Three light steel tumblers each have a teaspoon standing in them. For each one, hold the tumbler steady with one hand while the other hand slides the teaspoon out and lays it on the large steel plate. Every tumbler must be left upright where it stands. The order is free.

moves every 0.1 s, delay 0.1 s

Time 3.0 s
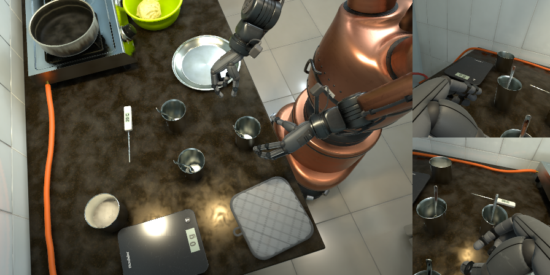C565 R506668360516582445403524507011t513522605i513556605m505537562r491534555e562582437 L530676336432556547553495584081t513510603i518411604m503411605r489410602e607582325

R500506480502493496500 L500519510496508501500
R500504489501496498500 L501511506498505501500
R501501495 L501505503
R501500499500499500500 L501501501
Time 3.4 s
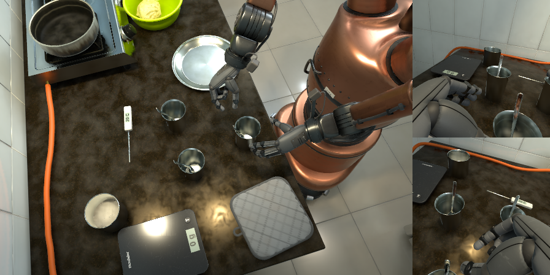C565 R506671353525583450404529499011t513522605i513556605m505537562r491534555e554591437 L530684339436557551562500578081t513510603i518411604m503411605r489410602e602589321

hold
hold
L498507504
L496516509
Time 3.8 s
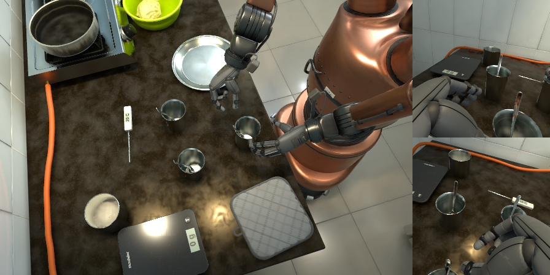C565 R506671353525583450404528499011t513522605i513556605m505537562r491534555e554591437 L530685340436557551562500578081t513510603i518411604m503411605r489410602e600591321

L491525514
L487529517499500500500
L486527515
L487522512
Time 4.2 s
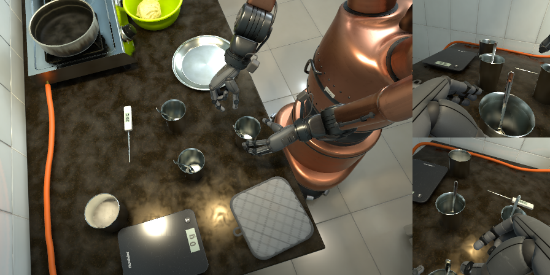C565 R506671353525583450404528499011t513522605i513556605m505537562r491534555e554591437 L525696346436557551562501578081t513510603i518411604m503411605r489410602e590602321

L491514508
L495508505
L498503502
L499501501
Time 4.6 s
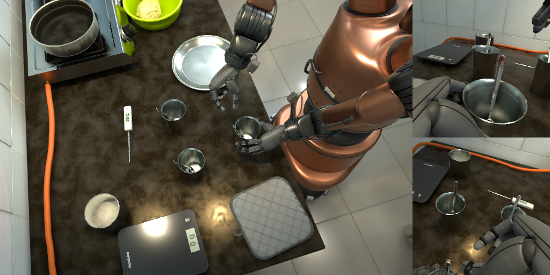C565 R506671353525583450404528499011t513522605i513556605m505537562r491534555e554591437 L522700348436557551562500578081t513510603i518411604m503411605r489410602e586606322

L500500501
hold
R500501499 Lt500495501i500505501m500506500r500506500
R502507496 Lt500489501i500512501m500512500r500512500
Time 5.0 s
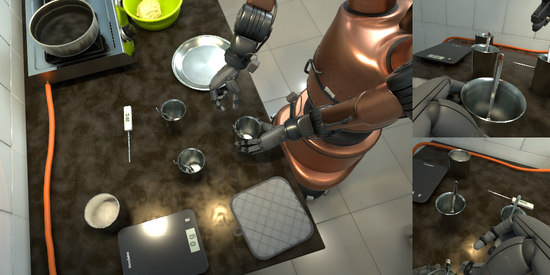C565 R506671353525583450404528499011t513522605i513556605m505537562r491534555e554591437 L522701349436557551562500578081t513510604i518412605m503411605r489411602e586607322

R504514492 Li500513501m500512500r500512500
R507521489 Lt500487500i500512500m500512500r500512500
R508524487 Lt500499500i500498500m500499500r500504500
R508522488 Lt500494501i500502500m500501500r500504500
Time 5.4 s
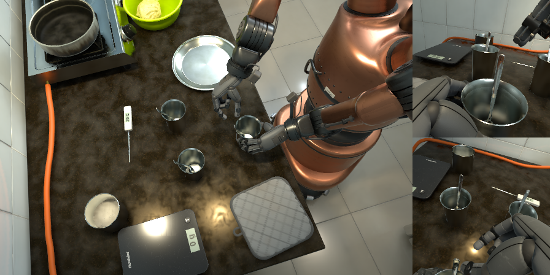C565 R508678349525583450404529498011t513522605i513556605m505537562r491534555e554593433 L522701349436557551562500578061t513498604i518424605m503425605r490424602e586607322

R505517491 Lt500491501i500505501m500501500r500502500
R504513494 Lt500487500i500508500m500504500r500503500
R503507496
R501503499 Lr500502500
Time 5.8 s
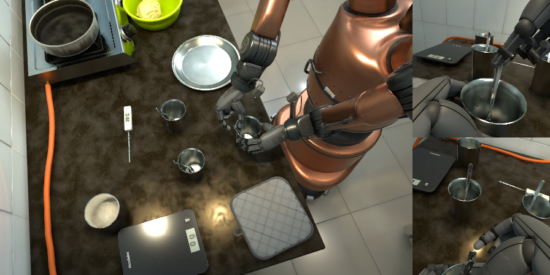C565 R511685346525583450404529498011t513522605i513556605m505537562r491534555e554597426 L522701349436557551562500578059t513496605i518424606m503424605r490427602e586607322

hold
Lm500503500
hold
Rt500506500i500496500
R501499500
R502499501t500506500i500496500
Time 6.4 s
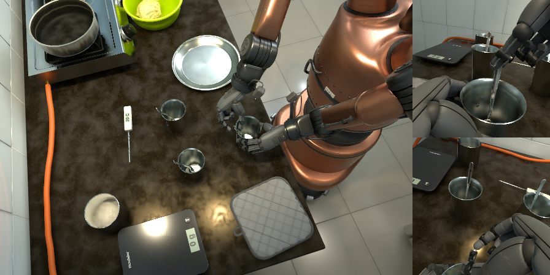C565 R511685346525583450404529498008t513525605i513555605m505537562r491534555e554597426 L522701349436558551562500578059t513496605i518424605m503425605r489427602e586607322

Rt500506500i500495500
Rt500505500
Rt499505500i500495500
Rt500506500i501495500
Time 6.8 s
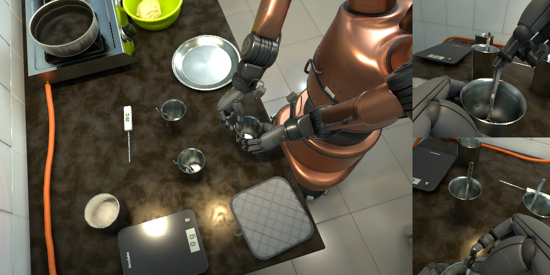C565 R511685346525583450404528499000t513531605i513550605m505537562r491534555e555597426 L522701349436558551562500578059t512496605i518424605m503425605r489427602e586607322

Ri501495500
Rt500503500i501495500
Rt500505498i500496498
Rt501509496i501492496m500500498r500500498
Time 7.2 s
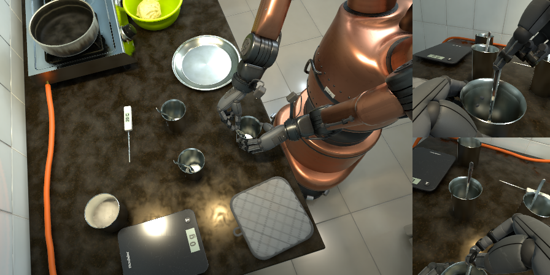C565 R511685346525583450404529498000t513534605i514547606m505537562r491534555e555597426 L522701349436558551562500578059t512496605i518424605m503425605r489427602e586607322

Rt502514494i502489495m500500497
Rr500500497
Rt501512496m500500497
R501496500t501511496m500500497r500500498
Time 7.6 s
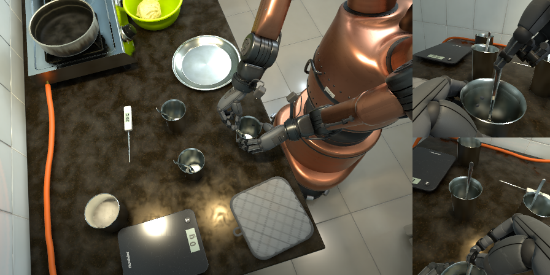C565 R511685346525583450404529498000t513536604i514546605m505537560r491534553e555597426 L522701349436558551562500578059t513496605i518424605m503425605r489427602e586607322

R503492501r500500498
R504485501 Lt501490500i499507500
R504479501t502511496m500500497r500500498
R503471501
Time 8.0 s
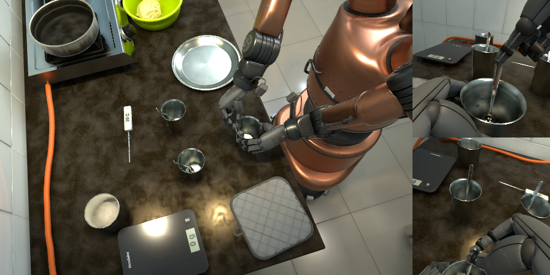C565 R512682346525583450404528498000t512536604i514546605m505537557r491534551e555595427 L522701349436558551562500578059t513496605i518424605m503425605r489427602e586607322

R503464501r500501498
R502458501m500500498r500501498e508484513
R502456501
R502464500
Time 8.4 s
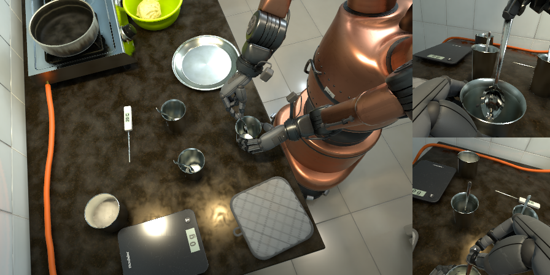C565 R513667346525583450404528499000t512536604i514546605m505537554r491535549e558589433 L522701349436558551562501578059t513496605i517424605m503425605r489427602e586607322

R500476500m500501499r500501499
R500488500
hold
hold
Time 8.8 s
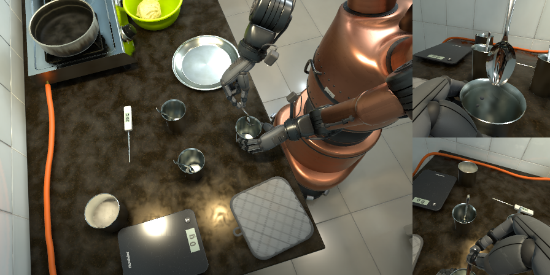C565 R513656346525583450404528499000t512536604i514546605m505538553r491536547e559585436 L522701349436557551562500578059t513496605i517424605m503425605r489427602e586607322

hold
R499500506503498501500 Lt500495500i500504500m500501500r500501500
R499500513506496502500 Lt500501500i500501500m500501500r500501500
R498500523509494503500 Lt500502500i500498500m500498500r500498500
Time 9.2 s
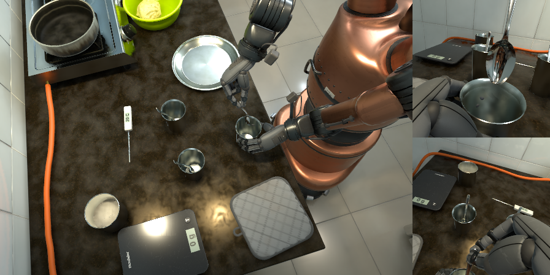C565 R513656347525584451404528498000t512536604i514546605m505538553r491536547e559585436 L522701349436557551562500578059t513496605i517424605m503425605r489427602e586607322

R497501530512492504500t503511496 Lt500504500i500495500m500495500r500495500
R497501534514490504500 Lt500509500i500490500m500488500r500487500
R497503535515490504500 L500499500t500513499m500487500r500485500
R497504535515490504500 L502494499i500493499
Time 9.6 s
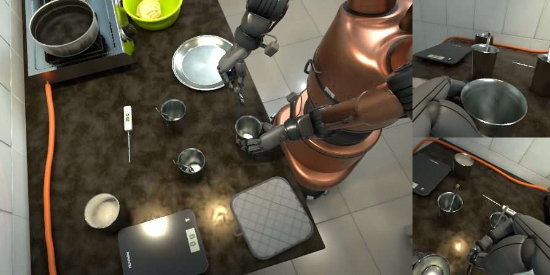C565 R512657360525592469403523491000t513536604i514546605m505538553r491536547e559583442 L522701349436557551562500578070t513501605i517418605m503420606r489422602e586607322

R497505536515490505500 L503487497t500505499i500497499r500494500
R497505536515490505500e505492508 L505476495
R497507535515490504500 L506467494r500499500
R498508534515490504500 L498463496500499500500
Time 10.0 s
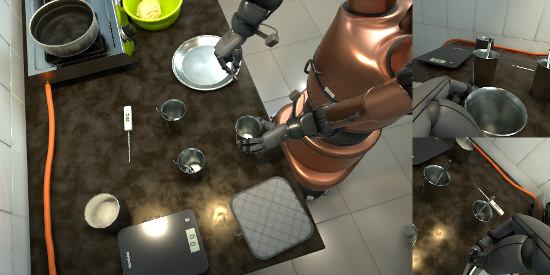C565 R510660378520598496404519480000t513536604i514546605m505538553r491536547e561580447 L523693347436558551562501578081t513511603i517412605m503410606r489410602e591597322

R498511535515490505500 L487465500
R497513535515490505500 L473475505501498499500
R497516535515491504500 L463487508
R497520535515491504500 L459497511500499500500
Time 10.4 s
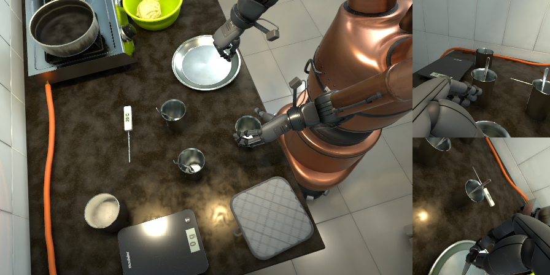C565 R508664392513598517406518471000t513536604i514546605m505538553r491536547e562579450 L518681347435558550561500579081t513511603i517412605m503410606r489410602e594590326

R497525534515490504500 L458503511500498500500
R498533532514491504500 L459505512
R498541528513492504500 L459506513500498500500
R499545520509494503500 L460507512
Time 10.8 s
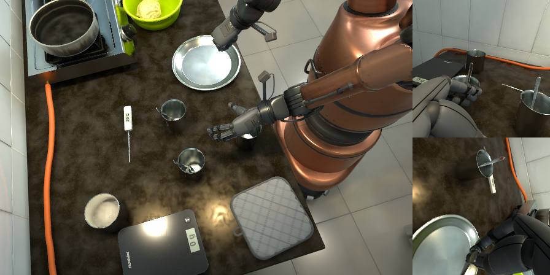C565 R507675407503592539409519463000t513536604i514546605m505538553r491536547e561580450 L500682352434558549559499581081t513511603i517412605m503410606r489410602e585594333

R500546513506496502500 L462507511
R500543508504497502500 L468505509499499501500
R500539506504498501500 L474504508499498501500
R500534505503498501500 L482503506
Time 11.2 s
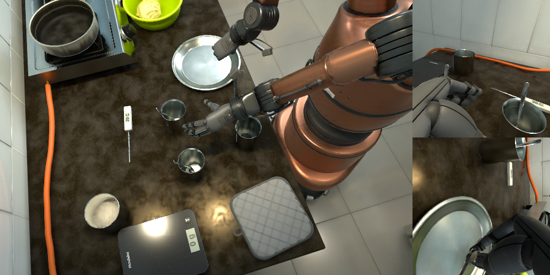C565 R506694414497587549411520458000t513536604i515546605m505538553r491536547e554589445 L483685356434558548558500581081t513511603i517412605m503410606r489410602e576602339

R500528505502498501500 L489501503
R500523504502499501500 L495500502
R500518503501499501500
R500513501 L501500500
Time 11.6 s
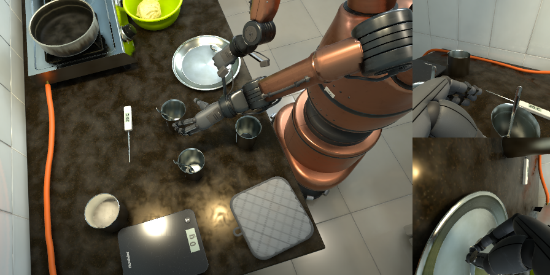C565 R505708416494585553412521457000t513536604i514546605m505538553r491536547e549598440 L478686358433557547557500582081t513511603i517412605m503410606r489410602e573605343

R500508501
R501504501501500500500
hold
hold
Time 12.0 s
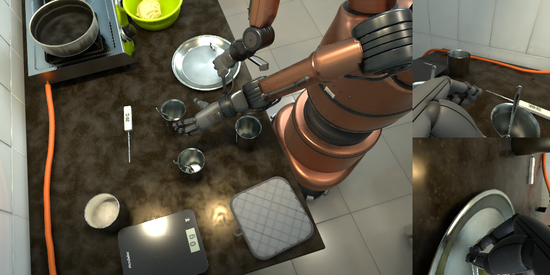C565 R505711416494585553412521457000t513536604i514546605m505538553r491536547e548600439 L478686358433557547557500582081t513511603i517412605m503410606r489410602e573605343

hold
R500499500t501505498i500494498 L497504502
R500498500t499500500i500499500 L494510505
R500498500t500498500i500502500 L490517508
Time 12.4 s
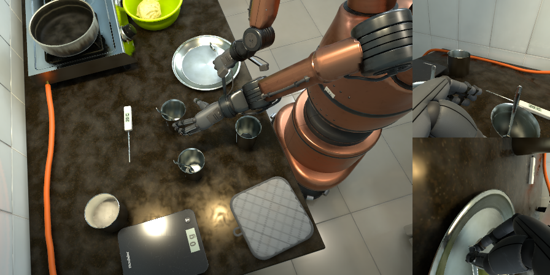C565 R506711416494584553412521457000t513535604i514546606m505538553r491536547e548600439 L477687359433558547557500582081t513511603i517412605m503410606r489410602e572607344

R500497500499500500500t500496500i500504500 L487521510
R499492499498500500500t500488499i499510499m500500502r500499502 L487521511
R498486498496501500500t500487499i499512499m500497504r500499504 L488518510
R496475496493503499500t500491500i499507500m500500504r500499504 L491514508
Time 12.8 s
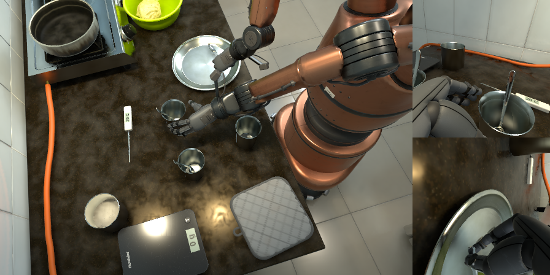C565 R505710416494585552412520456000t513531604i514550605m505538553r491536548e548599440 L472695362433558547557500582081t513511603i517412605m503410606r489410602e568614347

R492465495490505499500i499502500m500499506r500499505 L493511505501499500500
R488459491486506499500m500500505r500499504 L496508504
R484458488484506498500m500500505r500499504 L497504503500500500500
R480462485483506498500m500500502r500500502
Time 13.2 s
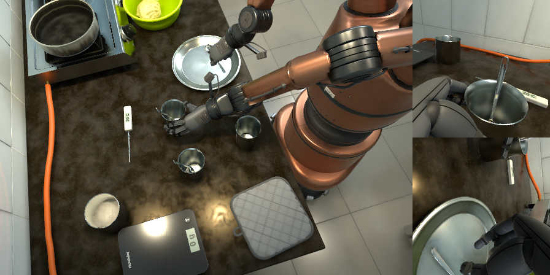C565 R501694412499593536410514460012t513522604i513557605m505536560r491534554e554588449 L469700365433557547556499583081t513511603i517412605m503410606r489410602e565620350

R478467482482507498500m500500502 L500500500
R477473480482507498500m500500501
R475477480483507499500
R473481479483507499500
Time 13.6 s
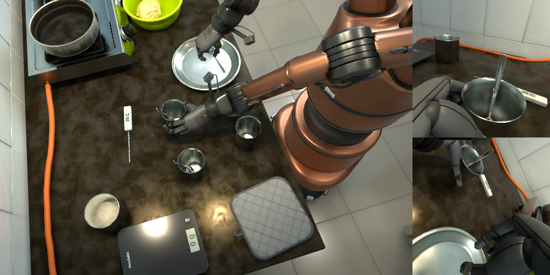C565 R493682405504599514407509465012t513522604i513557605m506536562r491534555e555586453 L468700365433557547557499582081t513511603i517412605m503410606r489410602e565621350

R473485477483507498500
R472488476482507498500
R471490476482507499500 L500500500
R470492475483507499500
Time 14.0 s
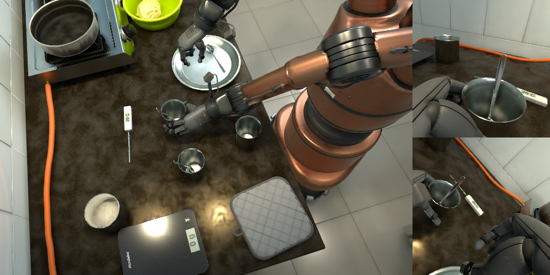C565 R481675394507599488404504474012t513522604i513557605m506536562r491534555e550593456 L468700365433557547557499582081t513511603i517412605m503410606r489410602e565621350

R470494474483507499500
R469497473482507499500
R469498473482506499500
R472499475484506499500
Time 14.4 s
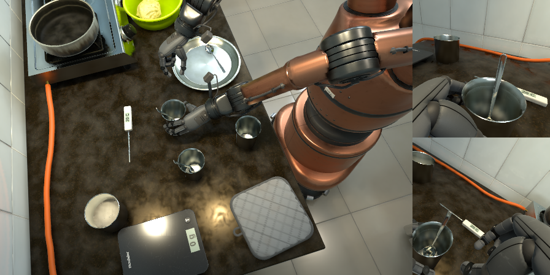C565 R468672382507592462401500484012t513522604i513557605m506536562r491534555e544605454 L468701365433557547557499582081t513511603i517412605m503410606r489410602e565621350

R476500478487506499500
R482500484490504500500
R489501490494502500500
R495500496497501500500
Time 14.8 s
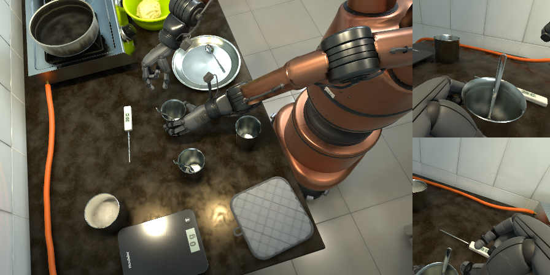C565 R457672372505583444400500491012t513522604i513557605m506536562r491534555e539620448 L468701365433557547557499582081t513511603i517412605m503410606r489410602e565621350

hold
R500499500
hold
hold
R501506495 Lt500490502i500505501m500506500r500506500
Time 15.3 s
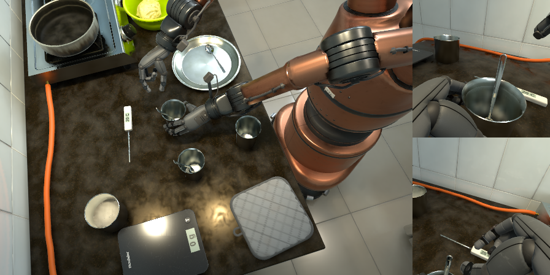C565 R456672371505582443400500492012t513522604i513557605m506536562r491534555e539621447 L468701365433557547557499582081t513511603i517412605m503410606r489410602e565621350

R501513491 Lt500483502i500512501m500512500r500512500
R501519487 Lt500485501
R501521486500501500500 Lt500489500i500496499m500511500r500511500
R501519487 Lt500503500i500494499m500499500r500503500
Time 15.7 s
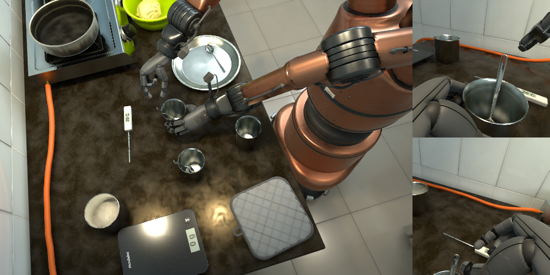C565 R457678367505582443400500492012t513522604i513557605m506536562r491534555e539626442 L468701365433557547557499582062t513497605i517423606m503421606r489421602e565621350

R501515489 Lt500500501i500499500m500498500
R501510492 Lt500495501i500506501m500499500
R501506496 Lt500488500i500509501m500504500r500502500
R500502498
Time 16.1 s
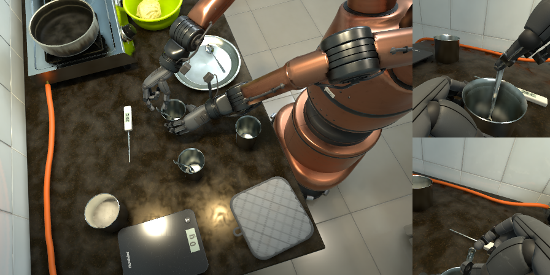C565 R457684363504582443400500493012t513522604i513557605m506536562r491534555e539630438 L468701365433557547557499582062t513495606i517420606m503421606r489423602e565621350

hold
hold
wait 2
Li500505500
R501499501 L501499500
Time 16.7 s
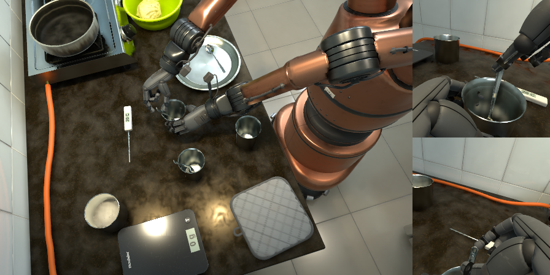C565 R457685362504582443400500493012t513522604i513557605m506536562r491534555e539631438 L468701365433557547557499582059t512494605i517422606m503422606r489425602e565621350

hold
hold
hold
Rt499505500i500496500 L500499500
R501499500 Lt501491499m500503499r500501500
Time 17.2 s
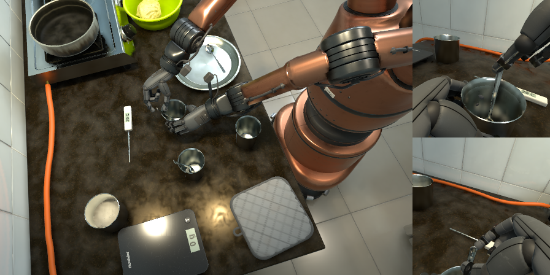C565 R457685362504582443400500493012t513522604i513557605m506536562r491534555e539630438 L468701365433557547557499582059t512494605i517422606m503422606r489425602e565621350

Rt500505500i500496500
Rt500505500i500496500
Rt500504500i500496500 Lt501490499i500507500m500505500r500503500
Rt500504500i500496500
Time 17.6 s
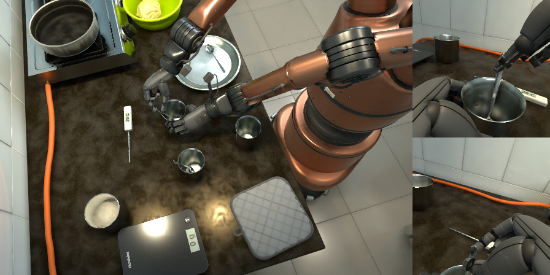C565 R457685362504582443400500493003t513528605i513552605m506536562r491534555e539630439 L468700365433557547557499582059t512493605i517422606m503423605r489425602e565621350

Rt500505500i501495500 Lr500501500
Rt500505500i501495500
Rt500505500i501495500
Rt500505500i500495500
